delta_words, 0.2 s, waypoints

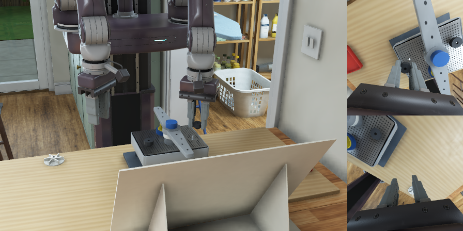R -184 463 1039, -1 100 1, -44 1 -90, 34. L 74 493 1075, 0 100 -2, -96 0 28, 23. Base. Camera 1519, 1 40 92, 100 -2 0

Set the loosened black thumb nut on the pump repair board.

R right 55 near 1 tipaway 0 L right 40 up 3 away 3 tipaway 1 cw 2 close 23 B500500500
